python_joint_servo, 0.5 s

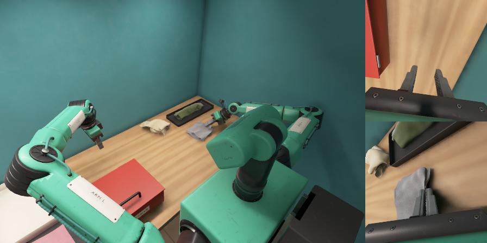R joints 64 90 -77 107 110 -36 14, 566 -474 27, 58 43 -70, -1 -85 -53, 3. L joints 120 22 -127 74 -49 71 -53, 704 142 154, 2 -15 -99, 100 0 1, 37. Torso joints 547. Base. Camera -63 374 841, 56 -56 -61, -69 -72 3
right.servo_j([1.119, 1.567, -1.338, 1.861, 1.919, -0.629, 0.242])
right.gripper.move(0.003)
left.servo_j([2.095, 0.388, -2.219, 1.290, -0.860, 1.234, -0.929])
left.gripper.move(0.037)
torso.move(0.547)
base.move(0.000, 0.000, 0.000)

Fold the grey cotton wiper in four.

right.servo_j([1.120, 1.567, -1.337, 1.867, 1.912, -0.630, 0.252])
right.gripper.move(0.004)
